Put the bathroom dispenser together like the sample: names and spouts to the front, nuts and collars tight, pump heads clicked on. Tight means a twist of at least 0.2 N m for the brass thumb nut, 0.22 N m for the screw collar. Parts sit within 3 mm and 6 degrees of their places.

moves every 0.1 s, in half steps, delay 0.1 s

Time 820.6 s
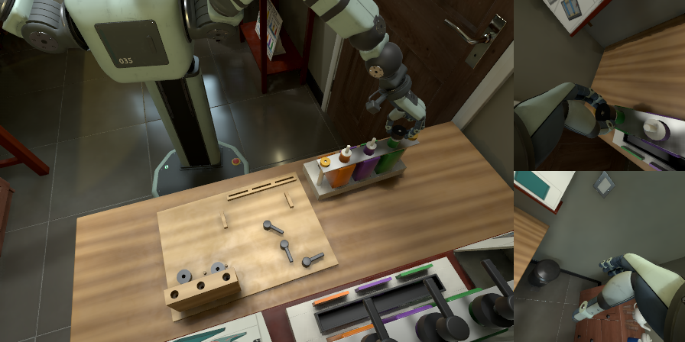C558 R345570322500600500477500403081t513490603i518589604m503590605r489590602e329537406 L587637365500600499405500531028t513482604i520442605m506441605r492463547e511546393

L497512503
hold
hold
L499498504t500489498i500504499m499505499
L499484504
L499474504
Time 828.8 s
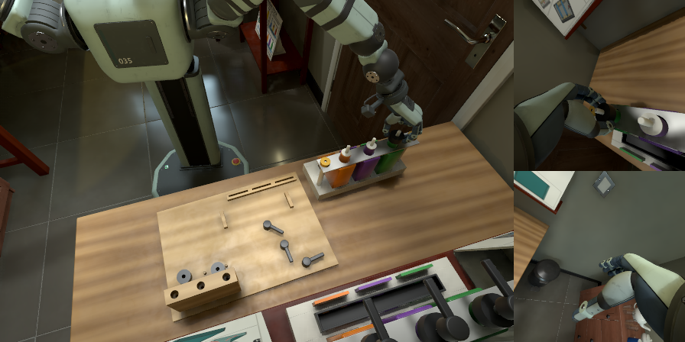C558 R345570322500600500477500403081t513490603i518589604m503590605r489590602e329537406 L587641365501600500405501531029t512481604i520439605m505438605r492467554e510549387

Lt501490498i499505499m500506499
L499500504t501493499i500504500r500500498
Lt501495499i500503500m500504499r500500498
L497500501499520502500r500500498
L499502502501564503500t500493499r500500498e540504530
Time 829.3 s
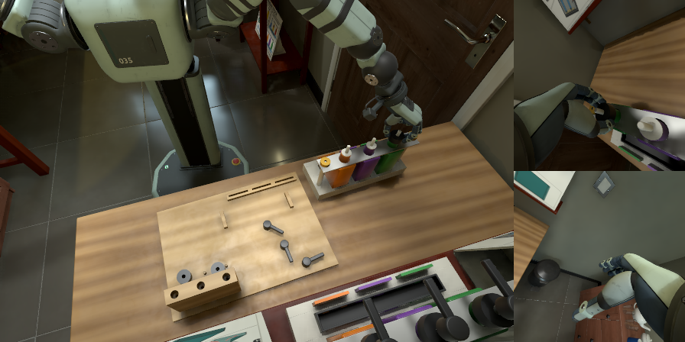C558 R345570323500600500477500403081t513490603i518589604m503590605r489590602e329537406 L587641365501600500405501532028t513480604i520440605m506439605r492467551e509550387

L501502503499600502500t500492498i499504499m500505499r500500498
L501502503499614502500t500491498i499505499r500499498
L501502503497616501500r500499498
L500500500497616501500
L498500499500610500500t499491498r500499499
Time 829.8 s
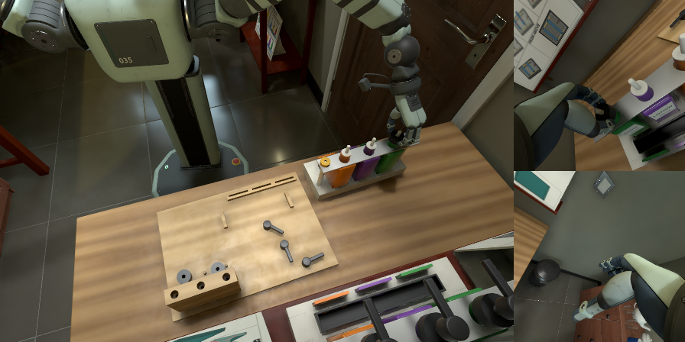C558 R345570323500600500477500403081t513490603i518589604m503590605r489590602e329537406 L587641365500600500465500594028t513480604i520440605m505439605r492466548e526554400

L497500501500600500500e576588570
L497502503500588500500i500504499r500499499e568596573
L499500502498578499500t500496500i500502500m500502500e554604561
L501500503500570500500t501500500i500499500m500499500r500501500e535594537
L502500505500564500500r500501501
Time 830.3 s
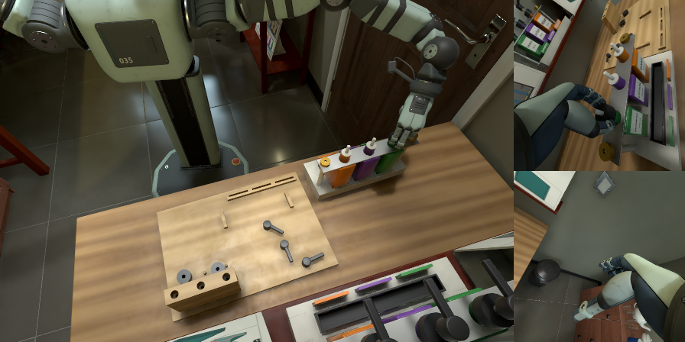C558 R345570323500600500477500403081t513490603i518589604m503590605r489590602e330537406 L587642364501600500550500586029t514482604i520440605m505440605r492465547e545581418

L499496504499556502500t500500499i500499500m500499500e505540491
L497496503500516500500t499500500i500499500m500499500e501510496
L496494500501472498500t499501500i500498500m500498500e500488504
L497496503498448499500t499506500i500494500m500494500r500500501
L493496502497444501500t499506500r500501504e487452484
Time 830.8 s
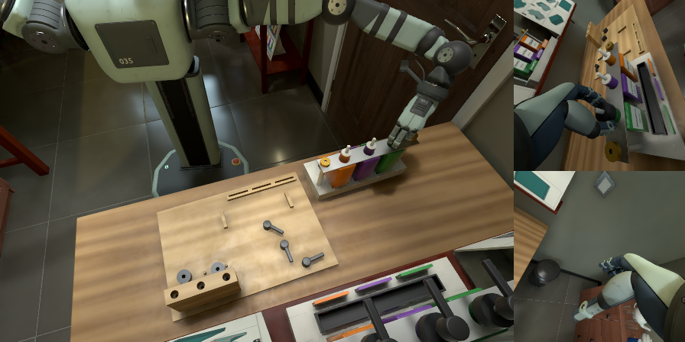C558 R345570323500600500477500403081t513490603i518589604m503590605r489590602e329537406 L588642365501600500553499585035t513484604i520436605m505436605r492465548e546583418

L493496502499440502500r500501505
L495496502499436502500r500501505
L499496502500432500500r500500504
L501496503500422500500
L500498504501404498500
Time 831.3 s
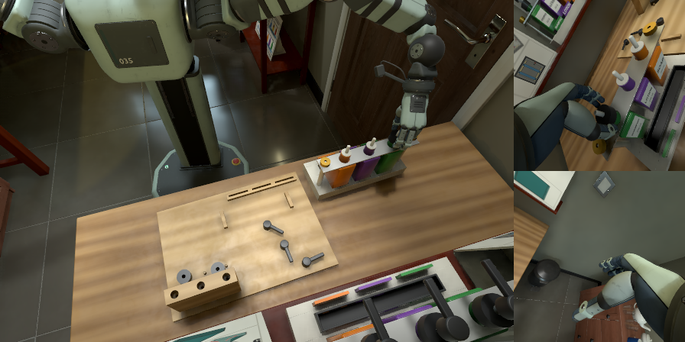C558 R345570322500600500477500403081t513490603i518589604m503590605r489590602e329537406 L587641364499600500495500600043t513489604i520433605m505433605r492467555e535563406

L498500506501390498500t500496500i500503500m500503500
L495500502501386498500t500492500i500507500m500507500
L496500500501386498500t500489500i500510500m500510500
L496500500501386498500t500499500i500501500m500500501
Lt500495500i500501500m500501500r500500499
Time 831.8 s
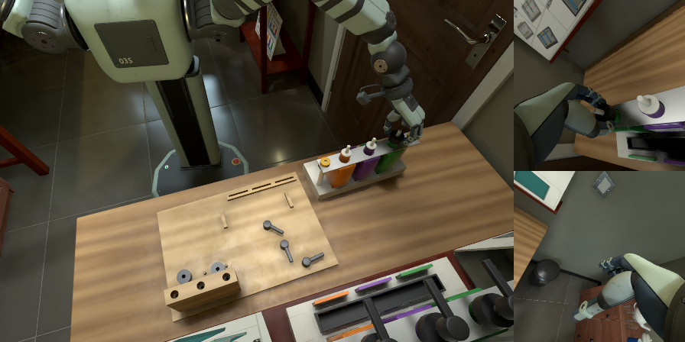C558 R345570322500600500477500403081t513490603i518589604m503590605r489590602e330537406 L587641365500600500418500558030t512482604i520439605m505439605r492466555e517551393

L497502501500522500500t502491498i499503499m500503498r500500497
L500502504501588503500t501489498i500506499m500506498
L504502506499612502500t500492498i500505499
L503500503500618500500t499492498r500500498
L501500498500620500500r500500498
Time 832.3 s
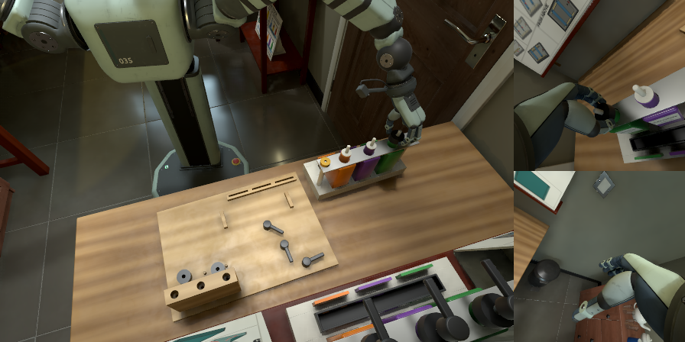C558 R345569323500600500477500403081t513490603i518589604m503590605r489590602e329537406 L587641365500600500457500590028t514480604i520440605m506439605r492466552e526554400

L497500497500612500500t499491498r500500498
L496500500499598502500r500500498e576586574
L497500503497586501500r500500498
L499500502498578499500t500496499i500501500m500502500r500500499e554602561
L502500505499568497500t501500500i500499500m500499500r500500501
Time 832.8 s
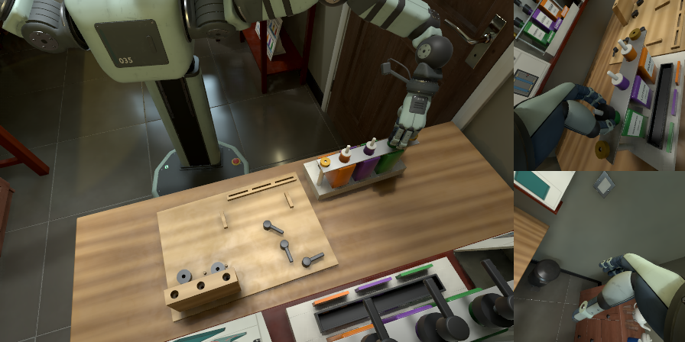C558 R345570323500600500477500403081t513490603i518589604m503590605r489590602e329537406 L587642364501600500539500592028t513481604i520440605m506439605r492466549e544577417

L500498504500564500500t500501500e515566512
L500498504500558500500i500499500m500498500
L495494502499520502500t499501500i500499500e499502497
L497496503500470500500t499501500i500498500m500498500
L497494503499444497500t499506500i500495500m500495500r500500501e491446507
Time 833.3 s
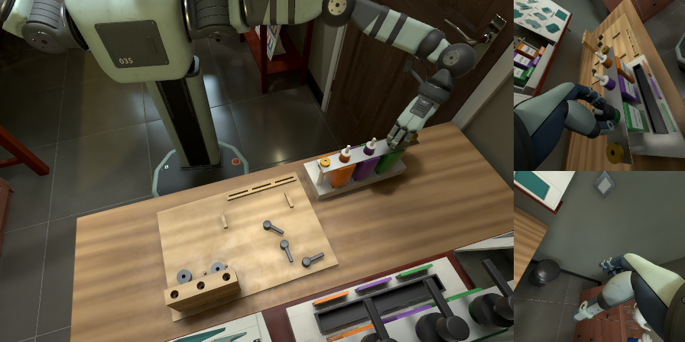C558 R345570322500600500477500403081t513490603i518589604m503590605r489590602e329537406 L588642364501600500561499579033t514483604i520438605m506437605r492466550e546583419

L494496504498434499500i500495500r500500503
L493496502499424502500r500500504
L497496501499412502500
L499496502500402500500r500500502
L500498504501392498500t500498500r500500502
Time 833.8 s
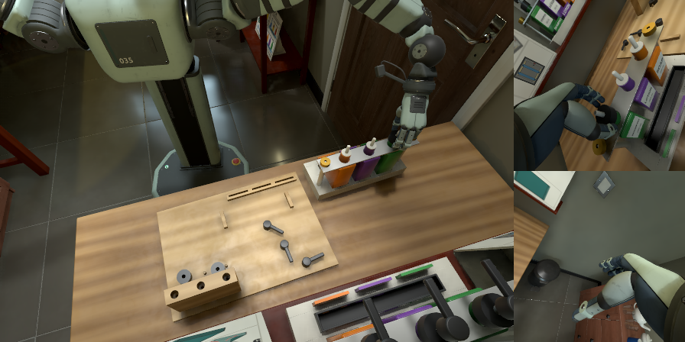C558 R345570322500600500477500403081t513490603i518589604m503590605r489590602e329537406 L587641364499600500493500600043t513488604i520433605m506433605r492466554e535560411

L498500506501388498500t500495500i500504500m500504500r500500501
L496500505501386498500t500491500i500507500m500507500e419448432
L496500500501386498500t500490500i500510500m500510500
L496500499501386498500t500498500i500501500m500501500
L496500500501416498500t500496499i499501500m500501499r500500498
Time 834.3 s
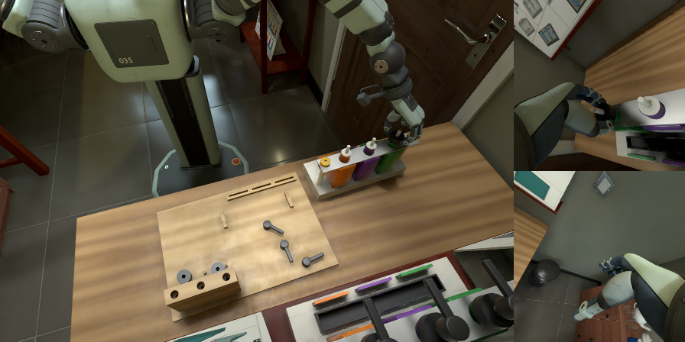C558 R345570323500600500477500403081t513490603i518589604m503590605r489590602e329537406 L587641365500600500416500555029t512481604i521440605m506439605r492466555e519548399

L497500501501462498500t502491498i499502499m499503498
Li499504499r500500497
Lt502491498i499506499m500506499
L499500502r500500498
Lr500500498
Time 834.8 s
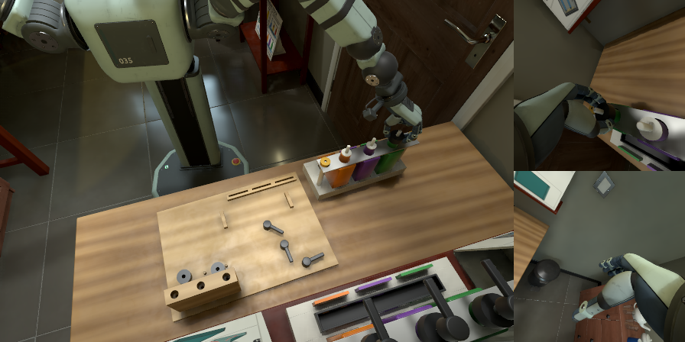C558 R345570323500600500477500403081t513490603i518589604m503590605r489590602e329537406 L587641365501600500405501530028t513480604i520439605m505438605r492466552e512548392

Lr500500498
L497502501r500500498
hold
Lr500499498
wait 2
L499502502499546502500
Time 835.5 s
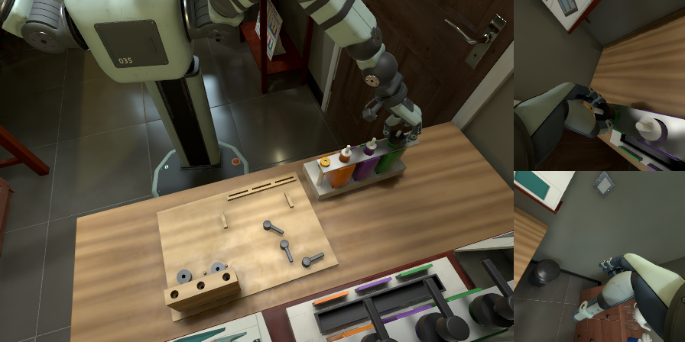C558 R345570323500600500477500403081t513490603i518589604m503590605r489590602e329537406 L587641365501600500405501530028t513480604i520439605m505439605r492465548e512548391

L499502502499592502500r500499499
L503502503499614502500
L503502503499616502500
L502500501499618502500t499491498r500499499
L498500499497616501500
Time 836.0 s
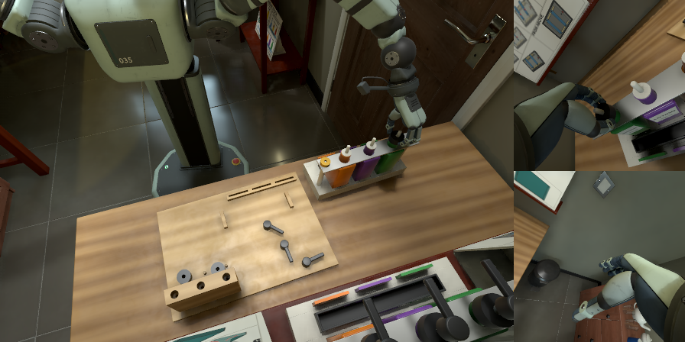C558 R345570323500600500477500403081t513490603i518589604m503590605r489590602e329537406 L587642365500600500466500594028t514480604i520440605m505439605r492464547e530554407

L498500499498608499500
L497500501498596499500
L497502501500586500500t499494499i500502500m500502500
L500502504500576500500t500498500i500499500m500499500e541606537
L502500505499568497500t500499500
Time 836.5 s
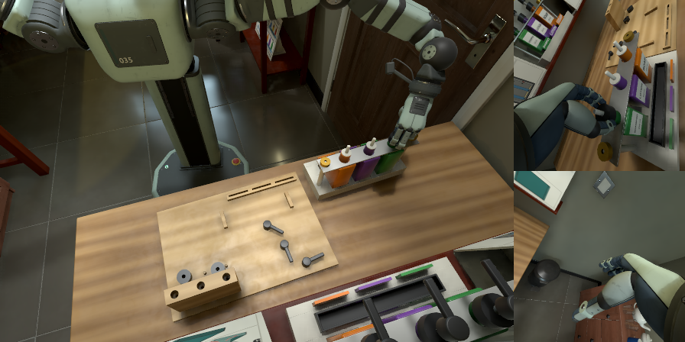C558 R345570323500600500477500403081t513490603i518589604m503590605r489590602e329537406 L587642364501600500541499591029t514482604i520441605m505440605r492464547e543575416

L499498504498564499500t500500499i500499500m500498500e510546495
L499496504498530499500t500501500i500499500
L495494502499484502500i500498500m500498500e500498504
L497496503500452500500t499504500i500496500m500496500e497488503
L495498502500444500500t499505500i500495500m500495500r500502504
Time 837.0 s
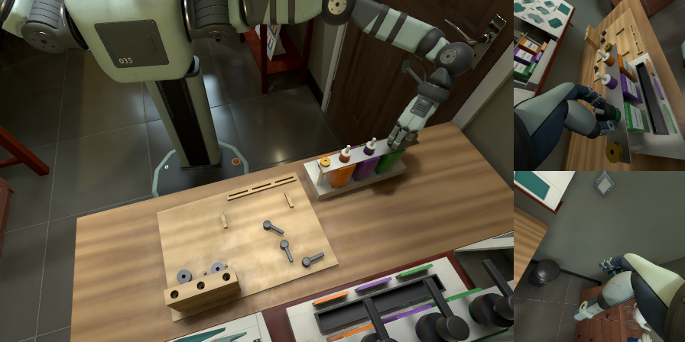C558 R345570322500600500477500403081t513490603i518589604m503590605r489590602e329537406 L588642364501600500555499583034t514484604i520437605m505437605r492464547e546585418

L491498501497442501500r500501504
L494496500499436502500t499503500i500497500r500501504e461404457
L499496504500430500500r500501505
L500496504498422499500
L500498504499406497500r500501504e429422439
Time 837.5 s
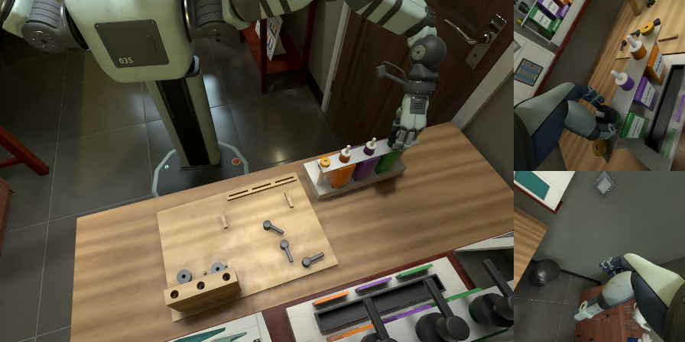C558 R345570322500600500477500403081t513490603i518589604m503590605r489590602e329537406 L587642364500600500506500600043t513488604i520433605m505433605r492466553e539567411

L499500504501392498500t499497500i500503500m500502500
L497500503503388499500t499493500i500506500m500506500
L495498502500386500500t500490500i500509500m500509500
L496500500501386498500t500499500i500502500m500502500
L497500501501420498500t500496500i500501500m500501500r500500499
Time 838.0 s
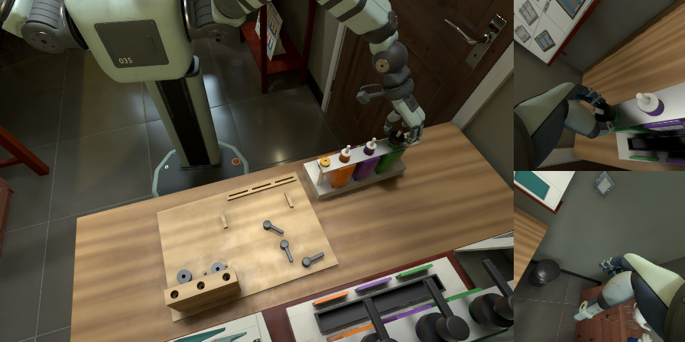C558 R345570322500600500477500403081t513490603i518589604m503590605r489590602e329537406 L587642365500600500415500553031t512482604i520439605m505439605r492466556e515550391

L497500501500504500500t501492499i500502500m500503499r500500497
L501500503501578503500
L502502505499612502500t501494499m500503499
L503502503500618500500t499494499i499503499m500504499r500500498
L500500500498618499500t499493498r500500498
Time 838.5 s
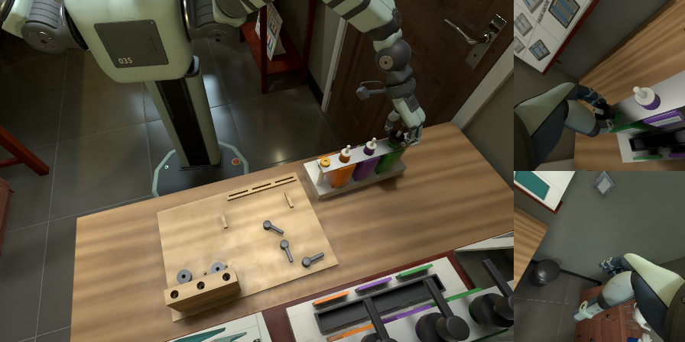C558 R345570323500600500477500403081t513490603i518589604m503590605r489590602e329537406 L587642365500600500445500583029t514480604i520439605m505438605r492466553e521551397

L497500497499612502500t498492498i499504499r500500498
L496500500499602502500t498490498i500506499m500506499r500500498
L497500501498592499500r500500498e567598571
L499500502498582499500t499494499i500502500m500502500r500500499e554602566
L501498503498572499500t501500500i500499500m500499500r500500501
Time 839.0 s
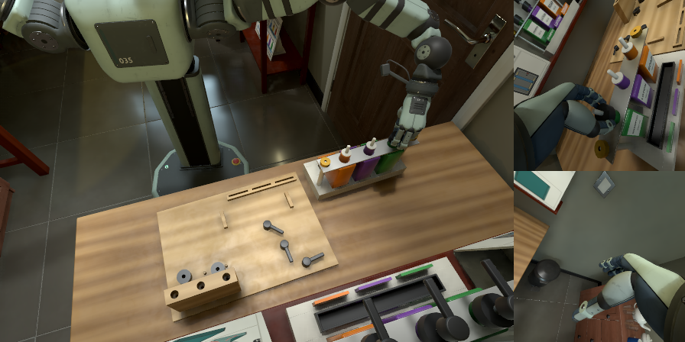C558 R345570323500600500477500403081t513490603i518589604m503590605r489590602e329537406 L587642364501600500538500593028t513481604i520441605m505440605r492466549e544576417

L500498504500566500500i499498500m500498500e517572511
L500498504500558500500t500500499i499498500m500498500
L495496502500522500500t499501500i500498500m500498500
L499496504498476499500i500498500m500498500e499492508
L497496503498450499500t499505500i500495500m500495500e498478506
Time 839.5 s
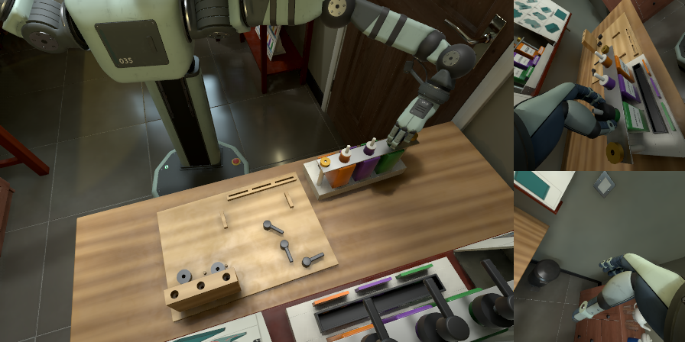C558 R345570322500600500477500403081t513490603i518589604m503590605r489590602e329537406 L588642364501600500562499579033t514483604i519438605m505437605r492466551e546585418

L495498502500444500500t499505500i500495500r500500502
L491498501499440502500r500500504
L495496502499436502500t499503500i501498500
L499496504500432500500
L501498503500424500500r500500501
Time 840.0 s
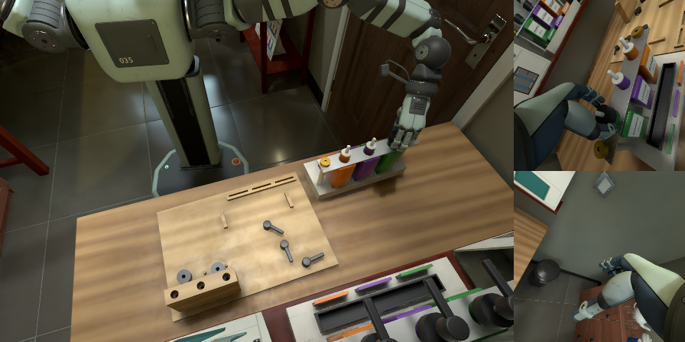C558 R345570322500600500477500403081t513490603i518589604m503590605r489590602e329537406 L587642364500600500512500599043t513489604i520433605m505433605r492466554e538568409

L500498504499406497500r500500501
L500498504501392498500t500496500i500503500m500503500
L496498505501386498500t500492500i500506500m500506500
L495500502501386498500t500489500i500509500m500509500
L496500500501386498500t500499500i500501500m500501500
